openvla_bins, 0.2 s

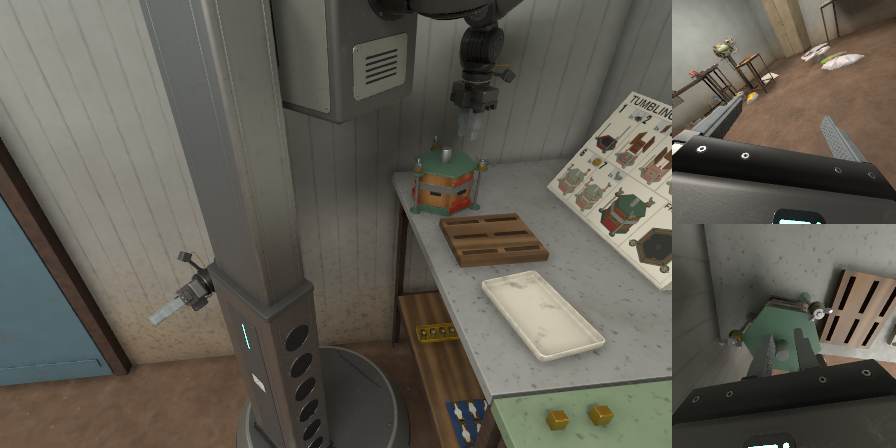R 336 -231 969, 4 82 57, 44 50 -75, 28. L -424 223 898, -68 55 -49, -46 20 87, 110. Base. Camera 1422, -5 -82 -57

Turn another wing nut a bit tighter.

134 136 122 125 68 86 66 128 128 128 128 128 128 255 128 128 128
